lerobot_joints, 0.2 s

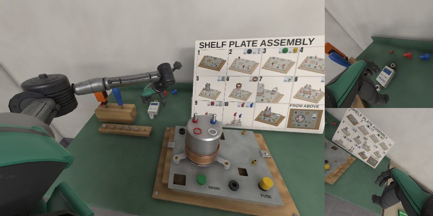R joints 100 88 -59 117 98 -83 12, 431 -333 332, 0 0 -100, 94 34 0, 31, tips 15 24 124, 24 70 126, 6 70 125, -10 40 66, -22 39 59. L joints 84 62 -84 98 46 -98 125, 546 400 86, 17 0 -98, -6 -100 -1, 72, tips 15 -4 124, 21 -90 125, 4 -91 125, -12 -91 121, -27 -93 108. Torso joints 229. Base. Head 34 33. Camera 136 50 490, 61 47 -64, 56 -83 -8
{"right_j1.pos": 100.0, "right_j2.pos": 88.4, "right_j3.pos": -59.1, "right_j4.pos": 117.2, "right_j5.pos": 98.3, "right_j6.pos": -82.6, "right_j7.pos": 11.6, "right_grip.pos": 32, "right_thumb_x.pos": 15.3, "right_thumb_y.pos": 23.7, "right_thumb_z.pos": 124.4, "right_index_x.pos": 24.0, "right_index_y.pos": 69.7, "right_index_z.pos": 125.8, "right_middle_x.pos": 6.1, "right_middle_y.pos": 69.8, "right_middle_z.pos": 125.0, "right_ring_x.pos": -10.0, "right_ring_y.pos": 40.1, "right_ring_z.pos": 66.1, "right_little_x.pos": -21.6, "right_little_y.pos": 39.4, "right_little_z.pos": 59.4, "left_j1.pos": 84.4, "left_j2.pos": 61.8, "left_j3.pos": -84.4, "left_j4.pos": 97.8, "left_j5.pos": 46.4, "left_j6.pos": -97.9, "left_j7.pos": 125.3, "left_grip.pos": 75, "left_thumb_x.pos": 15.4, "left_thumb_y.pos": -3.6, "left_thumb_z.pos": 124.2, "left_index_x.pos": 21.1, "left_index_y.pos": -90.2, "left_index_z.pos": 125.3, "left_middle_x.pos": 4.5, "left_middle_y.pos": -90.9, "left_middle_z.pos": 125.0, "left_ring_x.pos": -12.5, "left_ring_y.pos": -91.3, "left_ring_z.pos": 121.1, "left_little_x.pos": -27.3, "left_little_y.pos": -92.6, "left_little_z.pos": 108.0, "t1.pos": 229.0, "forward.pos": 0.0, "left.pos": 0.0, "turn_left.pos": 0.0, "pan.pos": 34.4, "tilt.pos": 33.2}

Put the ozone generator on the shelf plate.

{"right_j1.pos": 99.9, "right_j2.pos": 88.4, "right_j3.pos": -59.1, "right_j4.pos": 117.2, "right_j5.pos": 98.3, "right_j6.pos": -82.6, "right_j7.pos": 11.6, "right_grip.pos": 32, "right_thumb_x.pos": 15.0, "right_thumb_y.pos": 23.4, "right_thumb_z.pos": 124.5, "right_index_x.pos": 24.0, "right_index_y.pos": 70.3, "right_index_z.pos": 125.8, "right_middle_x.pos": 6.1, "right_middle_y.pos": 69.9, "right_middle_z.pos": 124.9, "right_ring_x.pos": -10.0, "right_ring_y.pos": 40.1, "right_ring_z.pos": 66.0, "right_little_x.pos": -21.5, "right_little_y.pos": 39.1, "right_little_z.pos": 59.4, "left_j1.pos": 85.0, "left_j2.pos": 56.8, "left_j3.pos": -84.0, "left_j4.pos": 88.1, "left_j5.pos": 49.2, "left_j6.pos": -102.3, "left_j7.pos": 127.3, "left_grip.pos": 75, "left_thumb_x.pos": 15.4, "left_thumb_y.pos": -3.4, "left_thumb_z.pos": 124.2, "left_index_x.pos": 21.1, "left_index_y.pos": -89.9, "left_index_z.pos": 125.3, "left_middle_x.pos": 4.4, "left_middle_y.pos": -91.2, "left_middle_z.pos": 125.0, "left_ring_x.pos": -12.5, "left_ring_y.pos": -91.2, "left_ring_z.pos": 121.1, "left_little_x.pos": -27.4, "left_little_y.pos": -92.6, "left_little_z.pos": 107.6, "t1.pos": 229.1, "forward.pos": 0.0, "left.pos": -0.2, "turn_left.pos": 0.0, "pan.pos": 34.4, "tilt.pos": 33.2}
